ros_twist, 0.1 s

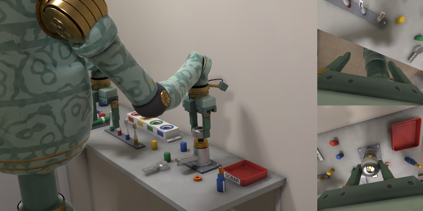R 499 -132 116, 1 0 -100, -17 -99 0, 49. L 358 171 128, 0 0 -100, 0 -100 0, 110. Base. Camera -538 -1107 669, 63 71 -31, 73 -68 -7

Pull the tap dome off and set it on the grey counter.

right_twist: {linear: {x: -0.043, y: -0.007, z: 0.106}, angular: {x: 0.01, y: 0.03, z: 0.00}}
right_gripper: {position: 0.039}
left_twist: {linear: {x: 0.000, y: 0.000, z: 0.000}, angular: {x: 0.00, y: 0.00, z: 0.00}}
left_gripper: {position: 0.110}
cmd_vel: {linear: {x: 0.000, y: 0.000}, angular: {z: 0.00}}
